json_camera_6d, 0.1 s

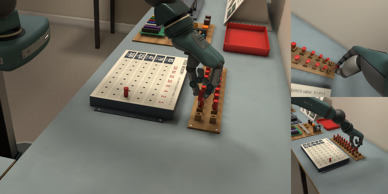R 123 -12 754, -4 86 51, 84 30 -46, 0, tips 15 37 124, 16 58 125, 7 44 67. Camera 447, 4 -86 -51
{"arm": {"position": [0.123, -0.012, 0.754], "rotation": [0.548, -0.405, 0.732, 0.836, 0.305, -0.457], "gripper": 0.000, "thumb": [0.015, 0.037, 0.124], "index": [0.016, 0.058, 0.125], "middle": [0.007, 0.044, 0.067]}}

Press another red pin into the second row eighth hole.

{"arm": {"position": [0.068, -0.025, 0.766], "rotation": [0.570, -0.397, 0.720, 0.821, 0.321, -0.473], "gripper": 0.000, "thumb": [0.016, 0.051, 0.118], "index": [0.018, 0.044, 0.120], "middle": [0.007, 0.044, 0.065]}}
